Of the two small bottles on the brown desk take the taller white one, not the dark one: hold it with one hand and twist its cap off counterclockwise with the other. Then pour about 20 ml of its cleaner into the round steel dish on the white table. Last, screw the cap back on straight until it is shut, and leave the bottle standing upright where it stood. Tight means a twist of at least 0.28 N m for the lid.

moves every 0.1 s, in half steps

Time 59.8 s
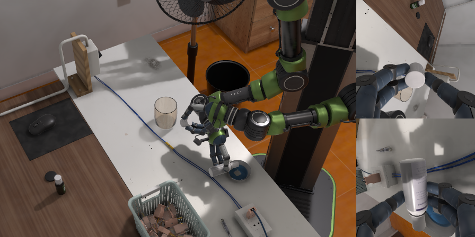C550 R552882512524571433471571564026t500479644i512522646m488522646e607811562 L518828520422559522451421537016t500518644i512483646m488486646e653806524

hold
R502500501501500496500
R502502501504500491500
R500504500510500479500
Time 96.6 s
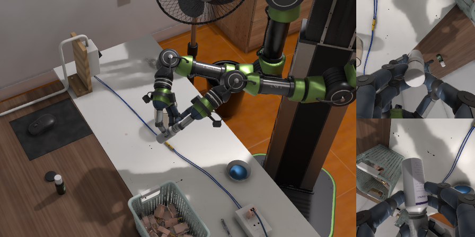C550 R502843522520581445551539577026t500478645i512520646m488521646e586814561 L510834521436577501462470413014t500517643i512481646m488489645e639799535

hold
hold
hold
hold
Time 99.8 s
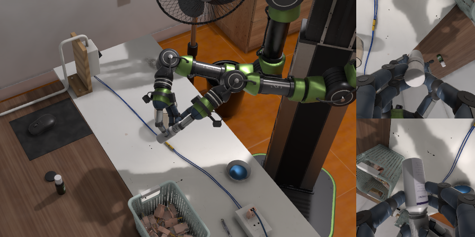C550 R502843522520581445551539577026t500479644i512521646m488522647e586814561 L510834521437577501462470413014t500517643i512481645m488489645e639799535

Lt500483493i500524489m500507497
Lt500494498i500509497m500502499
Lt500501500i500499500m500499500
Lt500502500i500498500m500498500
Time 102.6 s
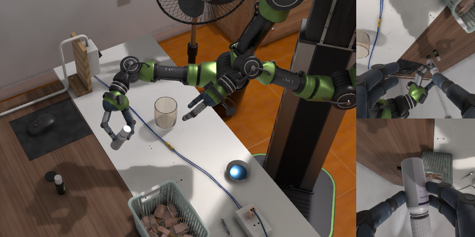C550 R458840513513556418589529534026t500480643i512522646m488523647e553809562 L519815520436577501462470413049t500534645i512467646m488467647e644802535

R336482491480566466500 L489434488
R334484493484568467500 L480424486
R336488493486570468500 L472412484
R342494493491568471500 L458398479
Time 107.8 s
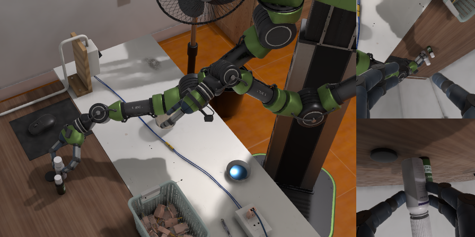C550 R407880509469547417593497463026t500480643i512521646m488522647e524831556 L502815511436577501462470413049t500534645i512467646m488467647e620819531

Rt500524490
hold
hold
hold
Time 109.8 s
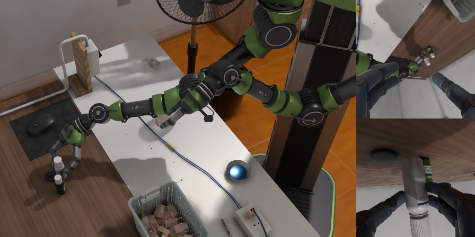C550 R407881509469547417593497463026t500479644i512521646m488522647e524831556 L502816511437577501462470413049t500534645i512467646m488467647e620820531

hold
hold
hold
hold
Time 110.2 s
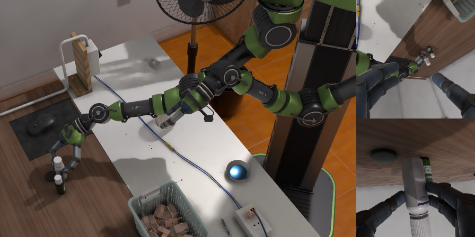C550 R407881509469547417593497463026t500479644i512521646m488522647e524831556 L502816511437577501462470413049t500534645i512467646m488467647e620820531

hold
hold
hold
R504498499
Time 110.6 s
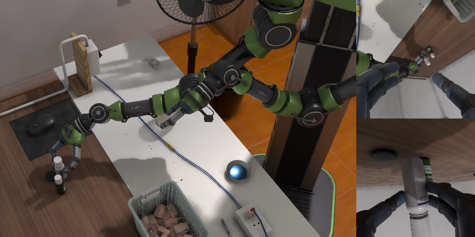C550 R407881509469547417593497463026t500479644i512521646m488522647e524831556 L502816511437577501462470413049t500534645i512467646m488467647e620820531

R503502497498502500500
R502508491494502499500
R502514489492504500500
R501518487492502500500
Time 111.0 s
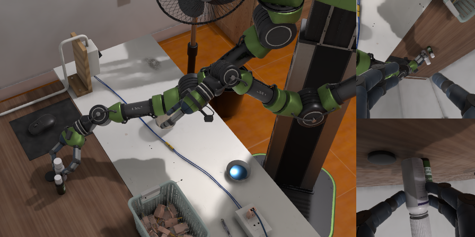C550 R407882508468545417593496463026t500479644i512521646m488522647e524830556 L502816511436577501462470413049t500534645i512467646m488467647e620820531

R502520489494502499500
R503516493
R503510497
R504504499
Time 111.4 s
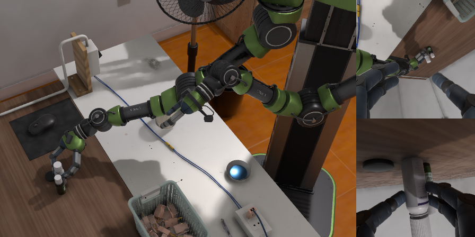C550 R407885506468543415592494462026t500479644i512521646m488522647e521828555 L502816511437577501462470413049t500534645i512467646m488467647e620820531

hold
hold
hold
Rm500474488
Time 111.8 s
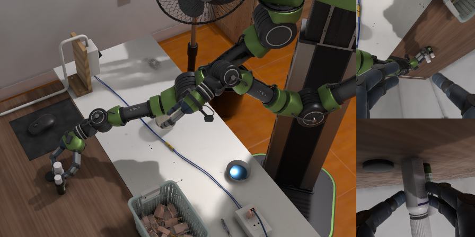C550 R407886506468543415592495462026t500479644i512521646m488522647e521827555 L502815511436577501462470413049t500534645i512467646m488467647e620820531

hold
hold
hold
hold
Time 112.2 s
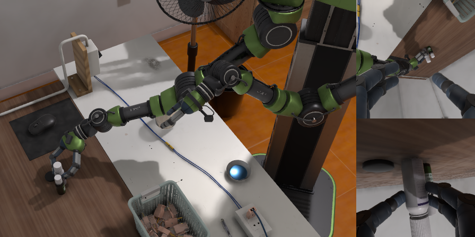C550 R407886506468543415592495462026t500479644i512521646m488522647e521827555 L502815511436577501462470413049t500534645i512467646m488467647e620820531

hold
hold
hold
hold
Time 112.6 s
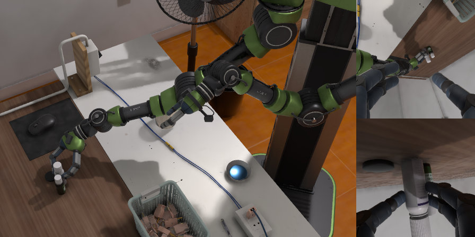C550 R406886506468543415592495462026t500479644i512521646m488522647e521827555 L502815511436577501462470413049t500534645i512467646m488467647e620819531

hold
hold
hold
hold
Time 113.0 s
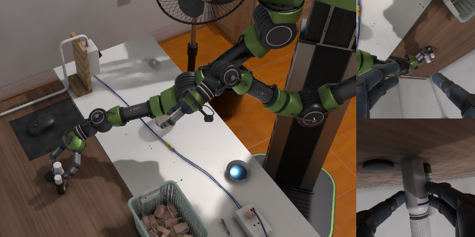C550 R406886506468543415592495462026t500479644i512521646m488522647e521827555 L502815511436577501462470413049t500534645i512467646m488467647e620819531

hold
hold
hold
R504496501
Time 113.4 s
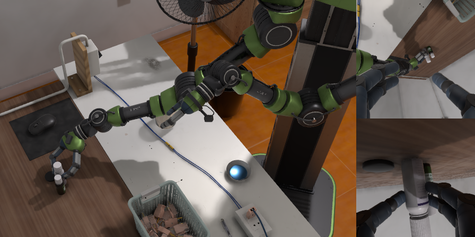C550 R406886506468543415592495462026t500479644i512521646m488522647e521827555 L502815511436577501462470413049t500534645i512467646m488467647e620819531

hold
hold
hold
hold
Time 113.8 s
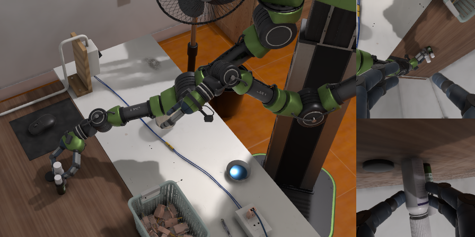C550 R406886506468543416592494462026t500479644i512521646m488522647e521828555 L502816511436577501462470413049t500534645i512467646m488467647e620820531

hold
hold
hold
hold
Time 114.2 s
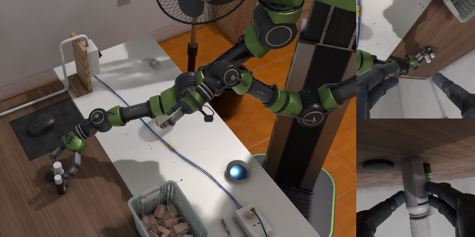C550 R407886506468543416592494462026t500479644i512521646m488522647e521828555 L502815511436577501462470413049t500534645i512467646m488467647e620820531

Rt500515495i500487496m500484494
Rt500503499i500498499m500497499
Rt500499500i500501500m500501500
Rt500498500i500502500m500502500
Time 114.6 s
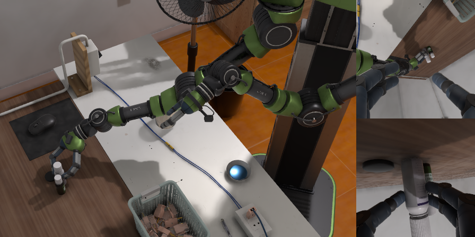C550 R407886506468543416592494462029t500477644i512522646m488523647e521828555 L502815511436577501462470413049t500534645i512467646m488467647e620820531

Rt500497500i500503500m500503500
Rt500494500i500507500m500507500
Rt500489501i500510500m500509500
Rt500492501i500508500
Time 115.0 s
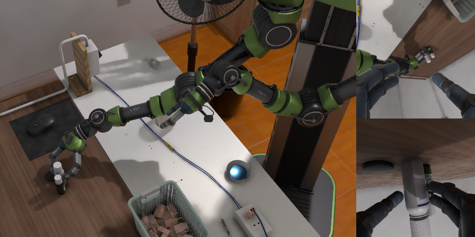C550 R407886506468543416592494462041t500471644i512528646m488529647e521828555 L502816511437577501462470413049t500534645i512467646m488467647e620820531

Rm500504500
hold
R505494503
R505494505t500499500
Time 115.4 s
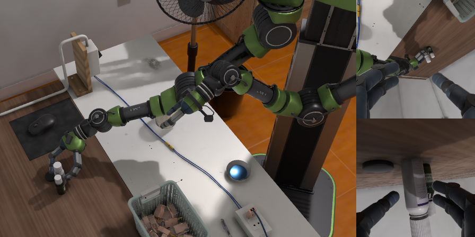C550 R407886506468543416592494462049t500467645i512533646m488533647e521828555 L502815511436577501462470413049t500534645i512467646m488467647e620820531

R509492512
R513486522
R517480531
R520472541
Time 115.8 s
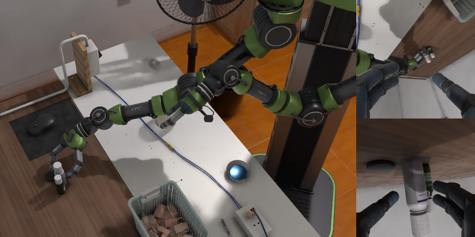C550 R408884509468543416592494462050t500466645i512533646m488533647e523830556 L502816511437577501462470413049t500534645i512467646m488467647e620820531

R523468548
R525460556
R528456559
R529448563
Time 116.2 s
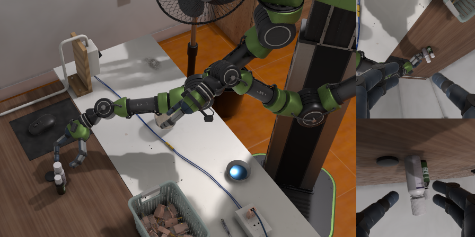C550 R410880515468543416592494462050t500466645i512533646m488533647e530835560 L502816511437577501462470413049t500534645i512467646m488467647e620820531

R527444562
R526438560
R522442550
R517452539
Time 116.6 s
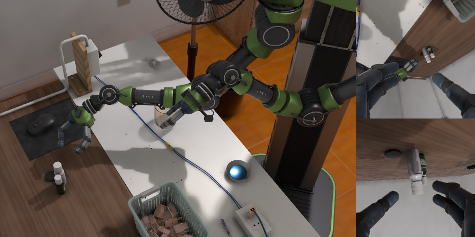C550 R415871526467543416592495462050t500466645i512533646m488533647e535838563 L502815511437577501462470413049t500534645i512467646m488467647e620820530

R512466526
R508478515
hold
hold
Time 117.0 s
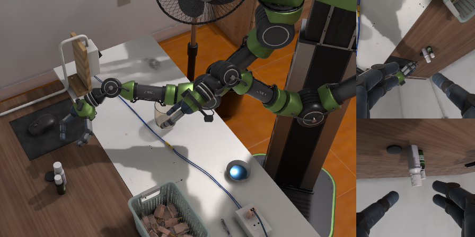C550 R416867529468543416592494462050t500466645i512533646m488533647e537839564 L502816511436577501462470413049t500534645i512467646m488467647e620819530

hold
hold
hold
hold
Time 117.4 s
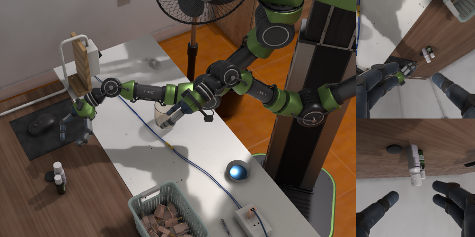C550 R416867529468543416592494462050t500466645i512533646m488533647e537839564 L502815511436577501462470413049t500534645i512467646m488467647e620819530

R502498500
hold
hold
hold
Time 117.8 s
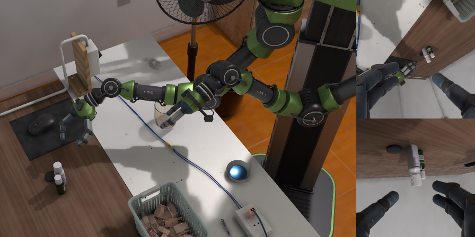C550 R416867529468543416592494462050t500466645i512533646m488533647e537839564 L502816511436577501462470413049t500534645i512467646m488467647e620820530

hold
hold
hold
hold
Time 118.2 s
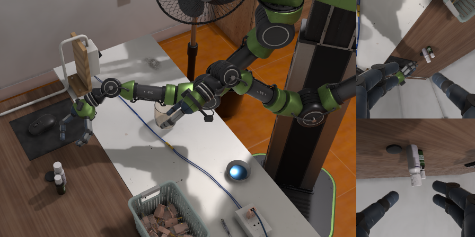C550 R416867529468543416592494462050t500466645i512533646m488533647e537839564 L502816511436577501462470413049t500534645i512467646m488467647e620820530

hold
R502498501
hold
hold
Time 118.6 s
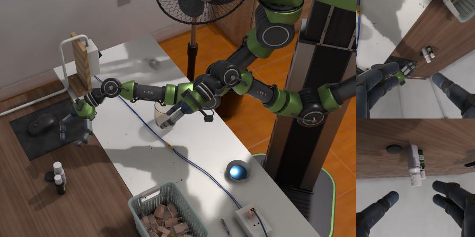C550 R416867529468543416592494462050t500466645i512533646m488533647e537839564 L502816511436577501462470413049t500534645i512467646m488467647e620820530

hold
hold
hold
hold
